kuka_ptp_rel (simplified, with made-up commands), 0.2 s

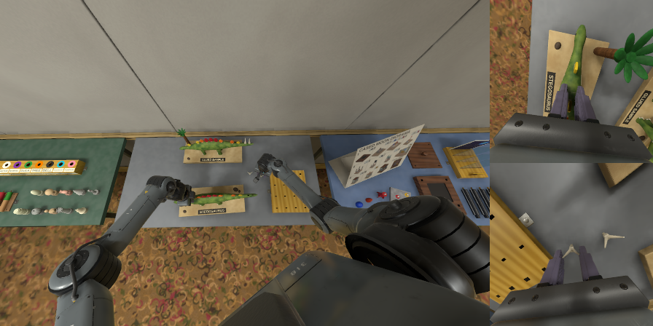R joints 0 8 0 69 -21 -68 75, 397 -286 31, 0 0 -100, 83 56 0, 31. L joints 59 18 -100 63 -59 -17 13, 479 129 126, 1 0 -100, 87 -49 0, 18. Torso joints 708. Base. Camera 207 -31 997, 30 -20 -93, -56 -83 0

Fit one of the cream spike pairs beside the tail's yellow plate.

R: GRIP(0.5)
L: GRIP(17.3)
